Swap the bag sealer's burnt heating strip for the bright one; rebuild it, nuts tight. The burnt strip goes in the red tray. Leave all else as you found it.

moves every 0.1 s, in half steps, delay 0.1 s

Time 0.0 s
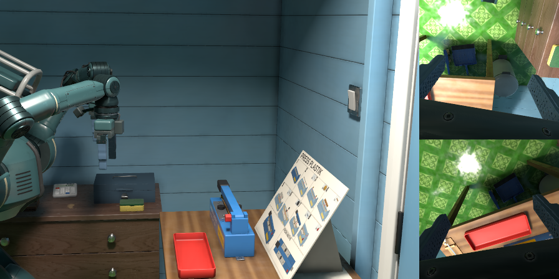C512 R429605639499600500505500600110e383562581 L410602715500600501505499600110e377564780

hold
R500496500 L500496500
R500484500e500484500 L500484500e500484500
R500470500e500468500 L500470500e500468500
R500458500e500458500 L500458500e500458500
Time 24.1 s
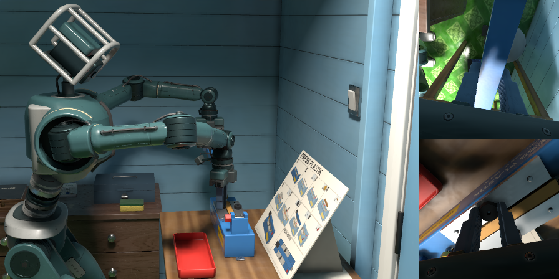C512 R510651681500600500522500597022e480576614 L501631798500600499599500510025e427571807

R498500500500380500500
R498500500500388500500e500504496
R498500500500430500500
hold
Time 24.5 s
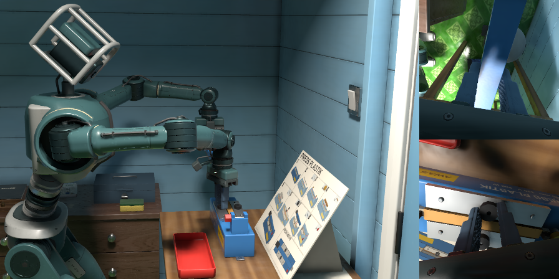C512 R510651681500600500440500580022e481578614 L501631798500600499599500510025e427571807

hold
hold
R500500500500550500511
R500500500500598500500
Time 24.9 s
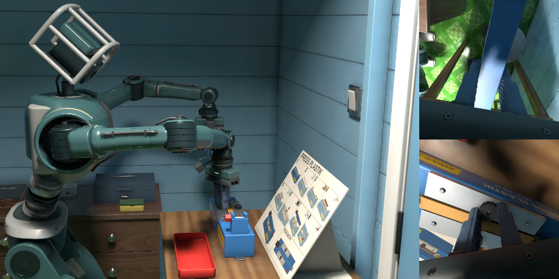C512 R510651681499600500431499572022e481578614 L501631798500600499599500510025e427571807

R500498500500616500500
R500498500500618500500e498486502
R500500500500620500500
R500500498500618500500
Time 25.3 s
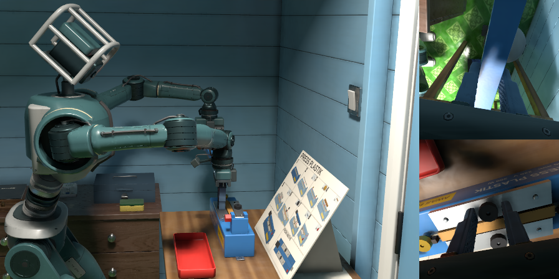C512 R510651681499600500493500600033e481577614 L501631798500600500599500510025e427571807

R500500498502620500500
R500498500502620500500e498486502
R500500500500620500500
R500500500500620500500
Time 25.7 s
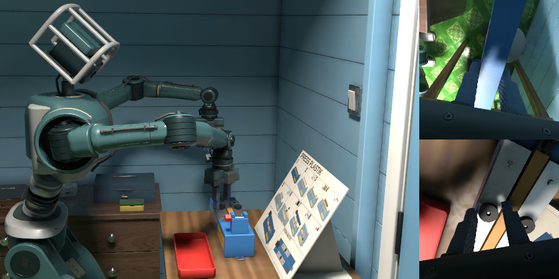C512 R510651681499600500581500559033e480575615 L501631798500600500599500510025e427571807

R500500500500620500500
R500498500500618500500e499486506
R500498500500618500500
R498500500500620500500
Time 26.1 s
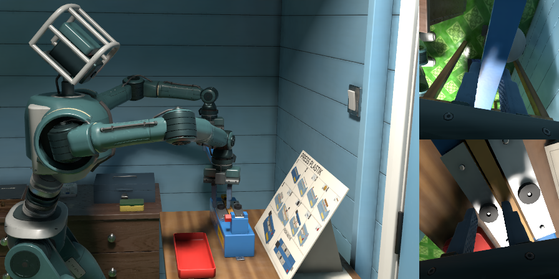C512 R510651681499600500597501474033e480572616 L501631798500600500599500510025e427571807

R500500500500620500500e497482508
R500500498500618500500
R500498500500618500500
R498500500500618500500
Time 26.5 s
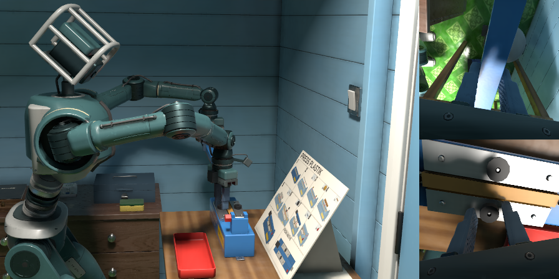C512 R510651681499600500539500408033e480568617 L501631798500600499599500510025e427571807

R500500500500618500500e495478512
R500500500500620500500
R500498500500618500500
R500500500500618500500
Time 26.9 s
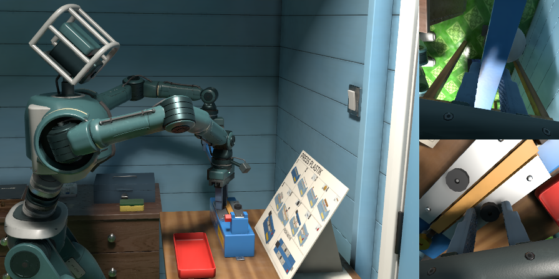C512 R510651681499600500453500412033e479564620 L501631798500600499599500510025e427572807

R500500500500620500500
R500500498500604500467
R500498500500520500500
R498500500500430500500
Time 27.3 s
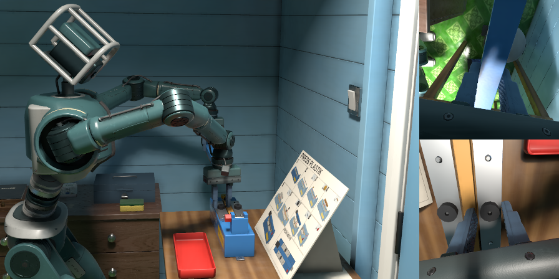C512 R510651681499600500403499476033e478560622 L501631798500600499599500510025e427571807

R502500500500388500500
R502500500500380500500
R502500500500382500500e505518490
R502500500500382500500
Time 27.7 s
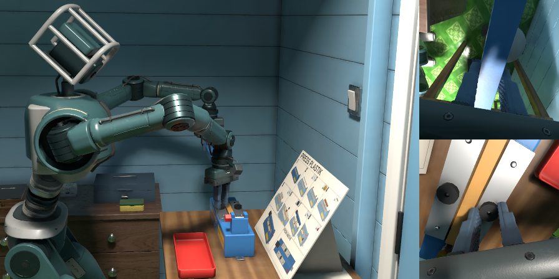C512 R510651681499600500439499420024e479564620 L501631798500600499599500510025e427571807

R502500500500380500500
R502500500500380500500
R502500502500382500500e501512494
R502500502502382500500
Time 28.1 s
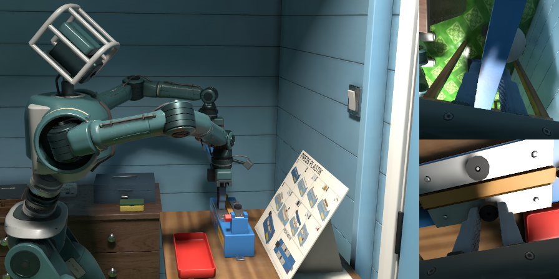C512 R510651681499600500524500403024e479568618 L501631798500600500599500510025e427571807

R502500502502380500500
R502500502502380500500
R502500502502380500500
R502500502502380500500e502510496
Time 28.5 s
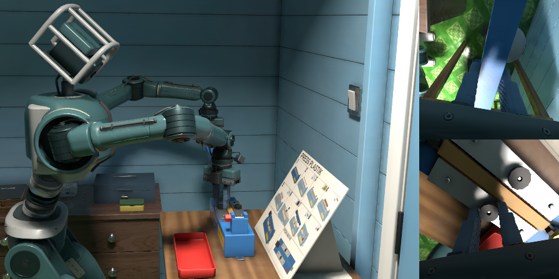C512 R510651681499600499590501457024e480571616 L501631798500600500599500510025e427571807

R500500502502380500500
R500500502500380500500
R500500502500380500500
R500500502500380500500
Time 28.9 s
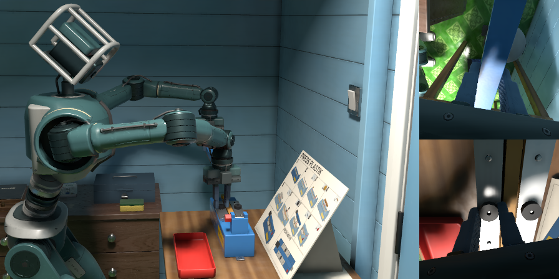C512 R510651681499600500590501544024e480574615 L501631798500600500599500510025e427571807

R500500502500382502500
R500500502500380502500e500504498
R500500502500382500500
R500500502500380500500
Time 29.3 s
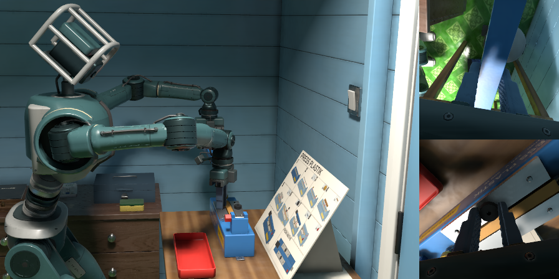C512 R510651681499600500533500594024e481576614 L501631798500600500599500510025e427571807

R500500500500380500500
R500500500500388500500
R500500500500432500500
R500500500500476500500
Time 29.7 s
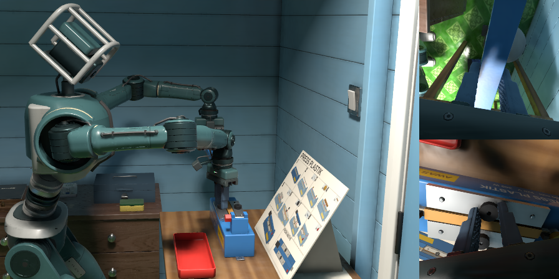C512 R510651681499600500447500585024e481579614 L501631798500600499599500510025e427571807

hold
hold
R500500500500550500510
R500500500500600500509e498486502
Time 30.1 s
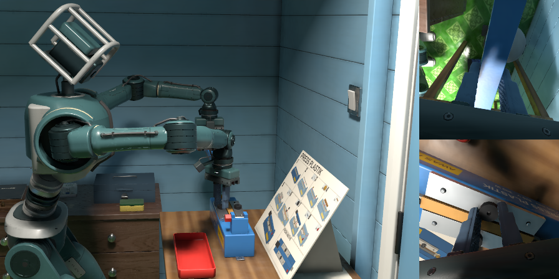C512 R510651681499600500431499572024e481579613 L501631798500600499599500510025e427571807

R500500500500618500500
R500500500500618500500
R500500500500620500500
R500500500500620500500
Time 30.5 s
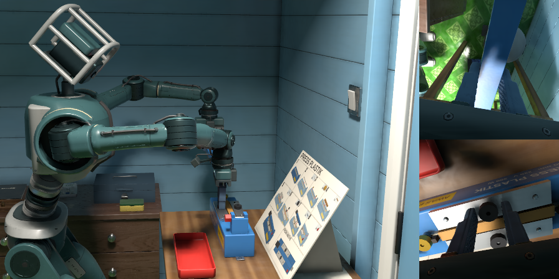C512 R510651681499600500493500600033e481577614 L501631798500600499599500510025e427571807

R500500500500620500500e498486502
R500500500500620500500
R500500500500618500500
R500500500500620500500
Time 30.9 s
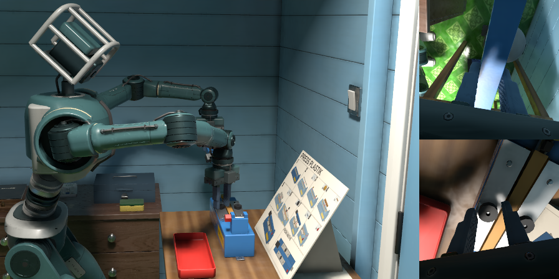C512 R510651681499600500581501559033e480574615 L501631798500600499599500510025e427571807

R498498498500620500500e498486504
R498500498500618500500
R500500500500618498500
R500500500500620500500
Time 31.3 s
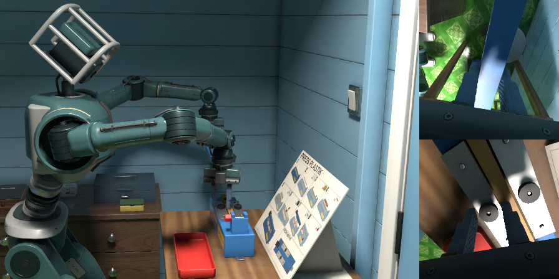C512 R510651681499600500599501485033e480572616 L501631798500600500599500510025e427571807

R500500500500620500500e497480508
R500500500500618500500
R500498500500618500500
R498500500500618500500
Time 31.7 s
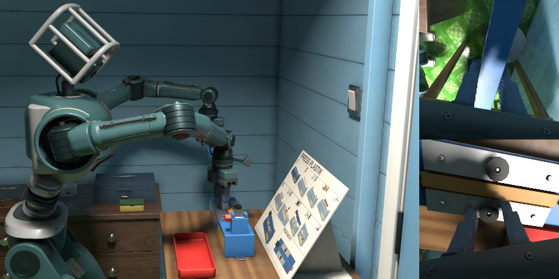C512 R510651681499600500550500413033e480569617 L501631798500600500599500510025e427571807

R500500500500618500500
R500500500500620500500
R500500498500620500500e495478514
R500498500500620500500
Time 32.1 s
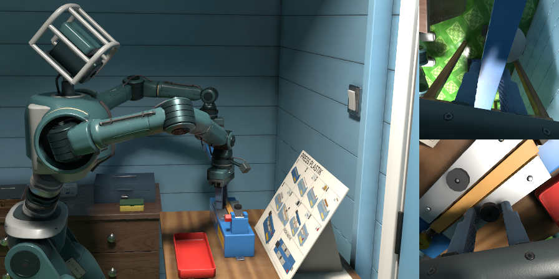C512 R510651681499600500454500411033e479566619 L501631798500600499599500510025e427571807

R500498500500620500500
R500500500500602500467
R500500500500518500500
R498500500500430500500
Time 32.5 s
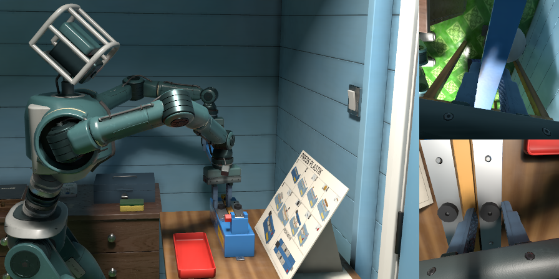C512 R510651681499600500403499477033e478561622 L501631798500600499599500510025e427571807

R500500498500388500500
R502500500500382500500
R502500500500380500500e503514492
R502500500500380500500
